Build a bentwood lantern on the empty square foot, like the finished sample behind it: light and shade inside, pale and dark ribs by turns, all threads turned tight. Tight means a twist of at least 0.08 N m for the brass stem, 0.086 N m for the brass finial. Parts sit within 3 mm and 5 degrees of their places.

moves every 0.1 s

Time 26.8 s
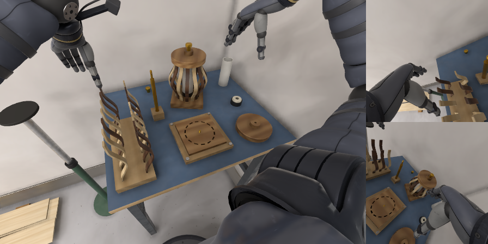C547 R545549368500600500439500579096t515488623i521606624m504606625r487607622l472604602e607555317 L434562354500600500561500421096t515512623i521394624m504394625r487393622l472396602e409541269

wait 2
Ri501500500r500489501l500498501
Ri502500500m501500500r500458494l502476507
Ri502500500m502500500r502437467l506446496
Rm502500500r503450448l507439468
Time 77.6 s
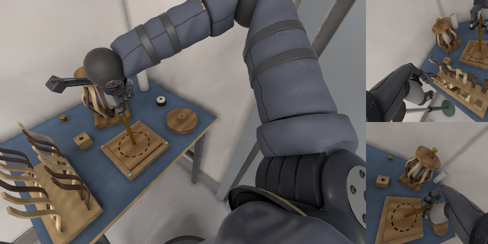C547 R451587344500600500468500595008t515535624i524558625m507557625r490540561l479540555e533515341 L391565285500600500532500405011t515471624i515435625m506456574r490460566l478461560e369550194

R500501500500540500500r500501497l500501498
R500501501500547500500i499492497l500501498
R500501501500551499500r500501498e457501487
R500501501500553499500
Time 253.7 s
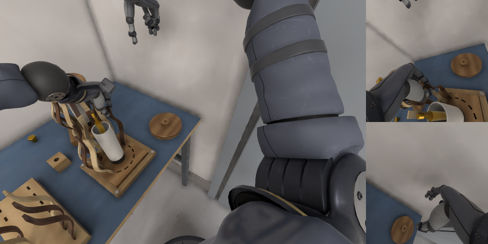C547 R470547388500600500554500584072t515503625i524590626m507590625r490540566l479539559e530506336 L440588345500600508500508400001t515465625i516444626m506455563r490457556l478458551e398518252

L500477499t500507500m500501504r500501504l500501503e502488494
L497471497500501500500m500501508r500502507l501502505e500486490
L494471494500502500500i500498500l500500503
L485478485500505500500m500499504r500500504l500499503
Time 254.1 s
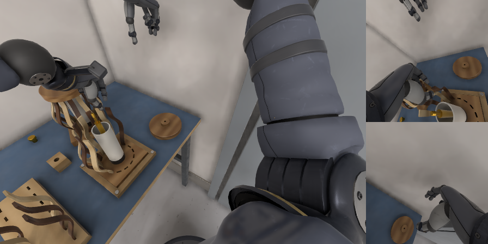C547 R470547388500600500554500584072t515503625i524590626m507590625r490540566l479539559e530506336 L439577344500600509499509400012t515472625i515434626m507457570r490460563l478460556e397513248

L476485475500508500500i500501499m500500502r500500502l500500502
L472491465500509500500m500500502r500500502
L473494458500510500500e471508456
L477496455500511500500m500500502r500500501l501500501e474509453
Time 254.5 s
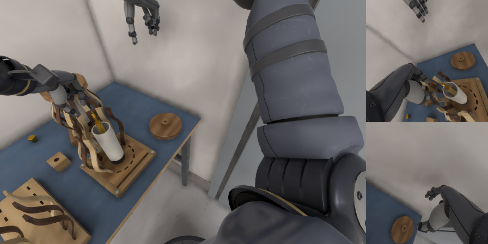C547 R470547388500600500554500584072t515503625i524590626m507590625r490540566l479539559e531506336 L428572330501600509486509401011t515472625i515435625m507457573r490460565l478460558e386515231

L480497455499511500500e476513453
L481499454499511500500e479517453
L481502453499512500500l500501501e482519452
L481504453499512499500e485521452
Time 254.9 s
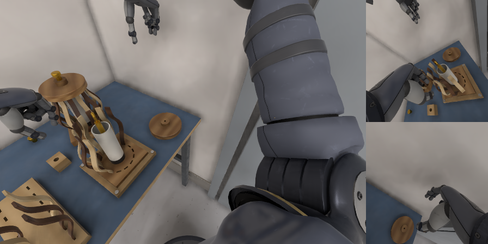C547 R470546388500600500554500584072t515503625i524590626m507590625r490540566l479539559e530506336 L419572310502600509469509405011t515472625i515435625m507457574r490460566l479460559e376521210

L482505453499511499500
L483505455499510500500
L484505457499509500500
L486507461499508500500
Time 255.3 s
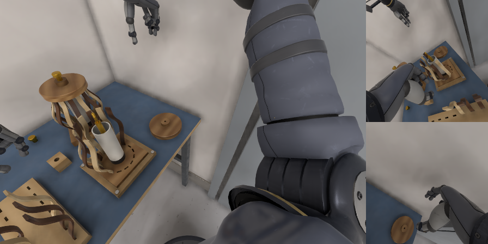C547 R470547388500600500554500584072t515503625i524590626m507590625r490540566l479539559e531506336 L412574292503600508457509410012t515472625i515435625m507457574r490460566l478461559e372532190

L488510467499506500500
L493517479499504500500
L497523490
L499523497e500505496
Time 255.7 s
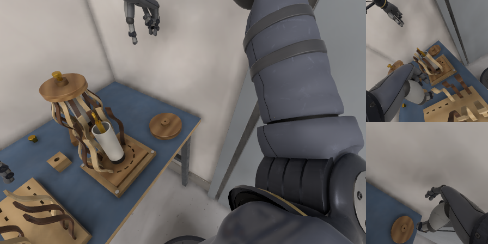C547 R470546388500600500554500584072t515503625i524590626m507590625r490540566l479539559e531506336 L408579280504600508450509414012t515472625i515435625m507457574r490460566l478461559e373539180

L500520500
L500515500
L500511500
L500505500
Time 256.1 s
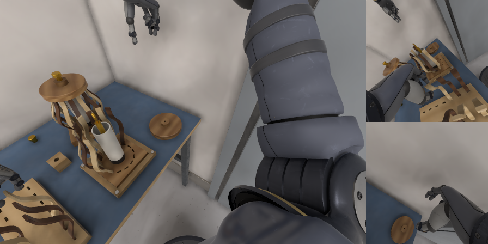C547 R470547388500600500554500584072t515503625i524590626m507590625r490540566l479539559e531506336 L407588280504600507450509414012t515472625i515435625m507457574r490460566l478461559e373540180

hold
L500500500
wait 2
Lt500494500i500504500
hold
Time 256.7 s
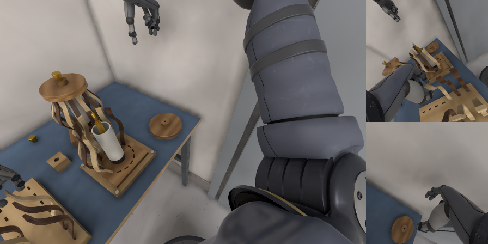C547 R470547388500600500554500584072t515503625i524590626m507590625r490540566l479539559e531506336 L408588280504600507450509414010t515471625i515435625m507457574r490460566l478461559e373541180

Lt500494500i500504500
Lt500495500i500504500
Lt500495500i500504500
Lt500495500i500504500
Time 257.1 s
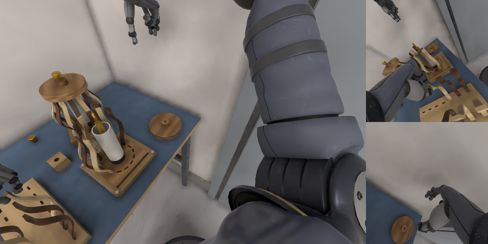C547 R470547388500600500554500584072t515503625i524590626m507590625r490540566l479539559e531506336 L407588280504600507450508414000t515464625i516441625m507457574r490460566l478461559e372541180

Lt500495500i500505500
Lt500494499i500505500
Lt500500499i500505500
Lt501490497i501508497
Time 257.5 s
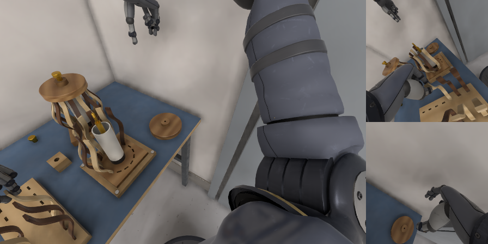C547 R470547388500600500554500584072t515503625i524590626m507590625r490540566l479539559e531506336 L407588280504600507450508414000t515462625i516445626m507457574r490460566l478461559e373541180

Lt503475489i504522489m500500497r500500498l501500498
Lt505462480i507533480r500500497
Lt506461478i508536477m500500497l501499497
Lm500500497r500500497
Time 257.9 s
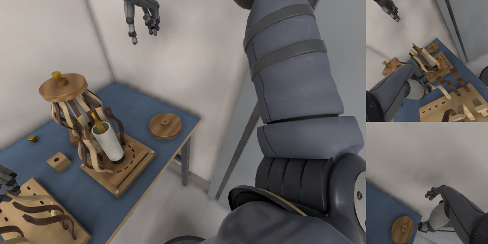C547 R470547388500600500554500584072t515503625i524590626m507590625r490540566l479539559e531506336 L407588280504600507450508414000t515459624i516446625m507457571r490460563l479460557e373541180

Lm500500497r500500497l501500498
Lm500500497l500500498
Lm500500497r500500497l500500498
L501494500t505467483i507531482m500500497l500500498
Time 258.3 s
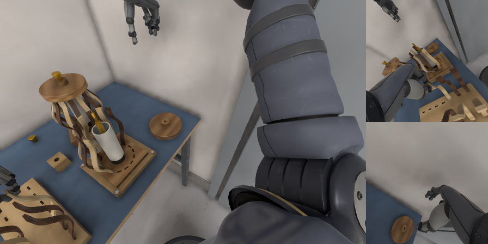C547 R470547388500600500554500584072t515503625i524590626m507590625r490540566l479539559e531506336 L408588280504600507450508414000t515459624i516446625m507456567r490460560l479460554e373541180

L501483500t505471486i506527485m500500497r500499497l500499498
L501475501t504474488i505525487m500500497l500499498
L502474501t504476490i505523489r500499498
L511478505t503478491i504522490m500499498r500499498l500499499
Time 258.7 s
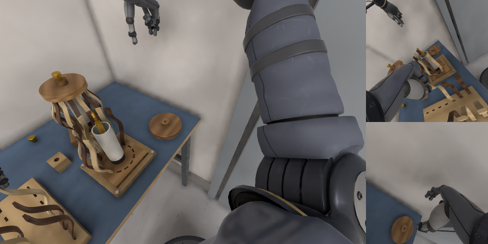C547 R470547388500600500554500584072t515503625i524590626m507590625r490540566l479539559e530506336 L408578280504600508450509414000t514459624i516445625m507456564r490459557l478459552e373538180

L523484513t504479491i504520490l500499499e500482520
L533491520t504480491i504520491r500499499e500478530
L540497524500499500500t504480492i503519492r500498499e500479536
L542501526t504481492e502480541
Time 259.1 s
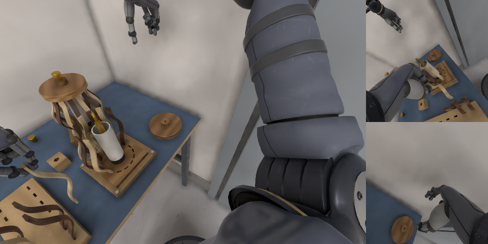C547 R470546388500600500554500584072t515503625i524590626m507590625r490540566l479539559e530506336 L424575289504600507450508414000t515458624i519445626m507455563r490457556l478458551e373530192

L541502527501499499500i503519492e506479544
L540503528501499499500
L539504530500498500500t504482493i500519491
L537504532500498500500i502518492
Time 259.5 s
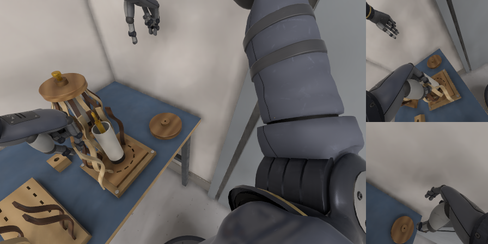C547 R470546388500600500554500584072t515503625i524590626m507590625r490540566l479539559e531506336 L439576300504600507452508413000t513458624i518445626m507455563r490457555l478458551e377521213

L535503535501498500500t506482493e520484548
L530502538501498500500e523486547
L525501542501498500500e523492545
L516501545501498499500e520501541
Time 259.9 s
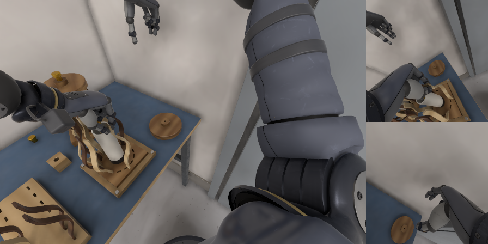C547 R470546388500600500554500584072t515503625i524590626m507590625r490540566l479539559e530506336 L453577317504600507454508411000t514459624i516445625m507455563r490457555l478458551e386515234

L506501548501498499500e517508536
L499500549e516512533
L497500548
L498500544501499500500
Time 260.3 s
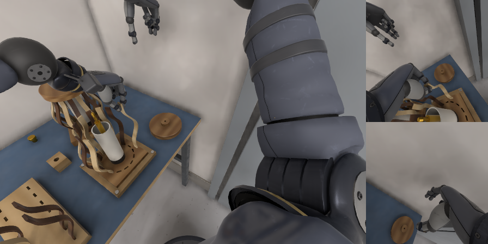C547 R470546388500600500554500584072t515503625i524590626m507590625r490540566l479539559e531506336 L455578340505600507456508411000t514459624i516445625m507455563r490457555l478458551e394520249

L499499540
L497499530501498501500
L491501514
L487503499500498500500
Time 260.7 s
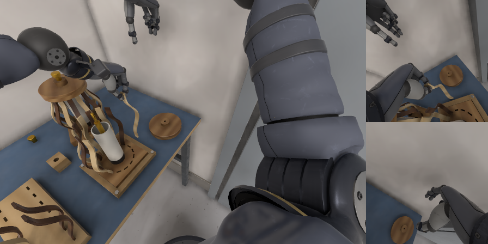C547 R470546388500600500554500584072t515503625i524590626m507590625r490540566l479539559e530506335 L452578350504600508458508410000t514459624i516445625m507455563r490457555l478458551e399525257

L486504489
L489505485501500500500e489496487
L492504488
L496502493
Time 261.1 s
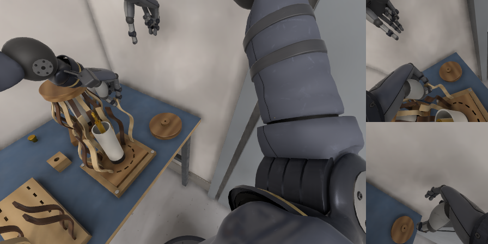C547 R470546388500600500554500584072t515503625i524590626m507590625r490540566l479539559e531506336 L448580345504600508458509410000t514459624i516445625m507455563r490457555l478458551e395524252

hold
hold
L500499500t507482493
hold
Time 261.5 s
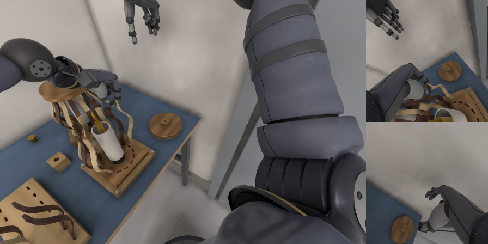C547 R470546388500600500554500584072t515503625i524590626m507590625r490540566l479539559e530506336 L448580345504600508458509410000t514459624i516445625m507455563r490457555l478458551e394524251

hold
hold
hold
L498502495500498500500
